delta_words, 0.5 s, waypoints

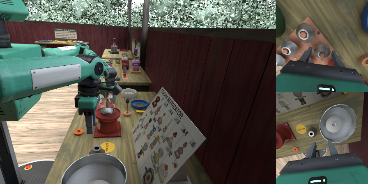R -143 326 483, 0 100 -1, 6 -1 -100, 41. L -177 510 1100, 0 100 0, 75 1 -66, 70. Base. Camera 537, 2 37 93, 100 -6 0

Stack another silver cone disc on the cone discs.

R right 0 L right 1 up 8 close 18 B500500500
